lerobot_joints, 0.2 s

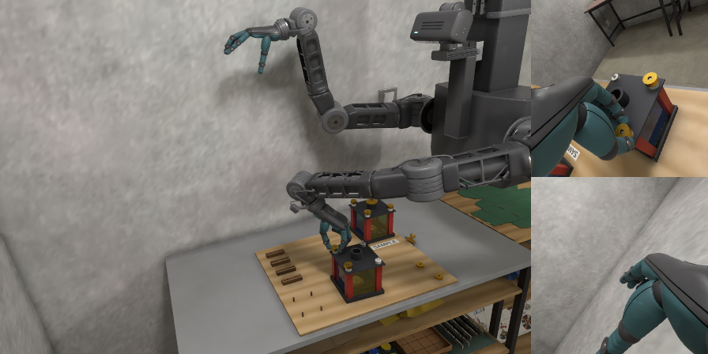R joints 88 13 -10 81 11 -94 8, 666 -286 709, 59 -6 -81, 80 -7 59, 96, tips 15 -12 123, 21 106 124, 4 106 125, -13 107 122. L joints 82 -11 -99 41 99 -115 -167, 515 -22 144, 0 -2 -100, 76 -64 1, 17, tips 19 -31 124, 25 -63 126, 6 -61 125, -10 -43 56. Torso joints 358. Base. Camera 970 881 830, -25 -88 -39, -94 31 -10
{"right_j1.pos": 88.0, "right_j2.pos": 13.4, "right_j3.pos": -9.5, "right_j4.pos": 80.9, "right_j5.pos": 10.5, "right_j6.pos": -94.1, "right_j7.pos": 7.8, "right_grip.pos": 100, "right_thumb_x.pos": 14.9, "right_thumb_y.pos": -12.0, "right_thumb_z.pos": 123.1, "right_index_x.pos": 21.1, "right_index_y.pos": 105.7, "right_index_z.pos": 124.2, "right_middle_x.pos": 3.9, "right_middle_y.pos": 106.3, "right_middle_z.pos": 125.3, "right_ring_x.pos": -12.5, "right_ring_y.pos": 106.7, "right_ring_z.pos": 121.6, "left_j1.pos": 82.4, "left_j2.pos": -10.8, "left_j3.pos": -99.0, "left_j4.pos": 41.1, "left_j5.pos": 99.1, "left_j6.pos": -114.7, "left_j7.pos": -166.8, "left_grip.pos": 17, "left_thumb_x.pos": 19.3, "left_thumb_y.pos": -30.6, "left_thumb_z.pos": 124.1, "left_index_x.pos": 24.8, "left_index_y.pos": -63.0, "left_index_z.pos": 125.9, "left_middle_x.pos": 6.3, "left_middle_y.pos": -61.4, "left_middle_z.pos": 125.0, "left_ring_x.pos": -10.2, "left_ring_y.pos": -43.0, "left_ring_z.pos": 56.0, "t1.pos": 357.7, "forward.pos": 0.0, "left.pos": 0.0, "turn_left.pos": 0.0}

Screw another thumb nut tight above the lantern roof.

{"right_j1.pos": 88.0, "right_j2.pos": 13.4, "right_j3.pos": -9.6, "right_j4.pos": 80.9, "right_j5.pos": 10.5, "right_j6.pos": -94.1, "right_j7.pos": 7.8, "right_grip.pos": 100, "right_thumb_x.pos": 14.9, "right_thumb_y.pos": -12.0, "right_thumb_z.pos": 123.1, "right_index_x.pos": 21.1, "right_index_y.pos": 105.6, "right_index_z.pos": 124.3, "right_middle_x.pos": 3.9, "right_middle_y.pos": 106.3, "right_middle_z.pos": 125.3, "right_ring_x.pos": -12.6, "right_ring_y.pos": 106.7, "right_ring_z.pos": 121.6, "left_j1.pos": 82.3, "left_j2.pos": -10.6, "left_j3.pos": -98.4, "left_j4.pos": 40.8, "left_j5.pos": 99.5, "left_j6.pos": -114.6, "left_j7.pos": -165.1, "left_grip.pos": 23, "left_thumb_x.pos": 19.4, "left_thumb_y.pos": -26.6, "left_thumb_z.pos": 124.1, "left_index_x.pos": 25.3, "left_index_y.pos": -67.1, "left_index_z.pos": 125.9, "left_middle_x.pos": 6.3, "left_middle_y.pos": -65.5, "left_middle_z.pos": 125.0, "left_ring_x.pos": -10.2, "left_ring_y.pos": -43.0, "left_ring_z.pos": 55.9, "t1.pos": 357.7, "forward.pos": 0.1, "left.pos": 0.0, "turn_left.pos": 0.0}
